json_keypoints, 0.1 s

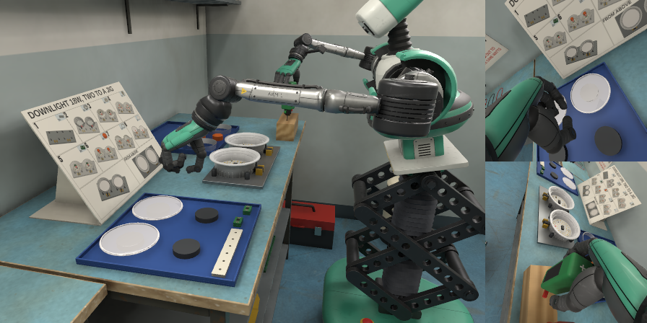R 431 -262 957, -1 3 -100, 45 89 3, 65, tips 15 7 125, 21 87 126, 4 86 126, -12 87 121, -28 89 109. L 575 477 904, 0 0 -100, -98 -18 1, 4, tips 17 -33 106, 18 -61 108, 7 -43 74, -10 -40 66, -21 -39 60. Base. Camera 263 1178 1229, 22 -91 -36, -97 -24 0
{"right": {"points": [432.3, -265.8, 1077.0, 412.3, -299.6, 956.0, 450.1, -223.9, 958.2], "thumb": [15.4, 6.9, 124.7], "index": [20.8, 86.7, 125.6], "middle": [3.8, 86.5, 125.6], "ring": [-12.2, 86.7, 121.4], "little": [-27.6, 89.0, 109.3]}, "left": {"points": [575.1, 477.5, 1023.9, 562.6, 475.1, 903.9, 586.4, 479.4, 903.8], "thumb": [17.4, -32.9, 106.4], "index": [17.9, -61.1, 108.2], "middle": [6.6, -43.1, 73.9], "ring": [-9.7, -40.3, 65.7], "little": [-21.1, -38.7, 59.5]}, "base": [0.0, 0.0, 0.000]}

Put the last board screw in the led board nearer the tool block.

{"right": {"points": [431.6, -266.0, 1077.7, 411.8, -299.5, 956.6, 449.2, -224.5, 958.8], "thumb": [15.5, 7.0, 124.8], "index": [20.8, 86.5, 125.6], "middle": [3.8, 86.3, 125.6], "ring": [-12.2, 86.9, 121.4], "little": [-27.5, 89.0, 109.4]}, "left": {"points": [575.0, 477.5, 1024.0, 562.5, 475.1, 904.0, 586.3, 479.4, 903.9], "thumb": [17.4, -33.0, 106.4], "index": [17.8, -60.8, 108.1], "middle": [6.6, -43.2, 74.1], "ring": [-9.8, -40.2, 65.7], "little": [-20.8, -38.7, 59.6]}}
